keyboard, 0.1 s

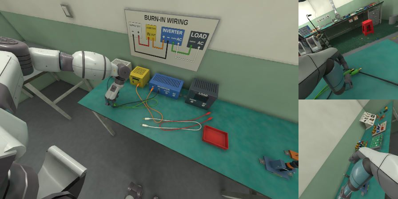R 590 320 -98, -2 19 98, 99 13 -1, 119, tips 21 -14 152, 30 130 154, 6 130 155. L -272 596 465, -16 98 7, 38 -1 92, 6, tips 24 -40 133, 27 -77 135, 9 -55 93. Base. Head 26 51. Camera 622, 0 77 63, 100 0 0

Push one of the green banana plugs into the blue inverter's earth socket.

L> a2 f1
